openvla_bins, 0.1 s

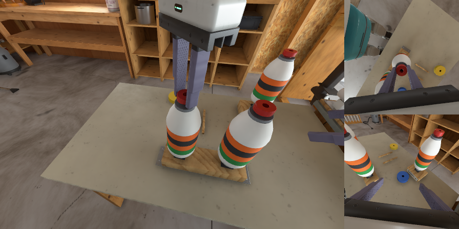R 417 28 365, -40 7 91, 82 -41 39, 128. L 29 -41 290, 0 69 73, -49 -63 60, 36. Base. Head 0 46. Camera 490, 0 -69 -72

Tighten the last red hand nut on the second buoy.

128 128 128 128 128 128 255 128 128 128 128 126 125 94 128 128 128 128 128
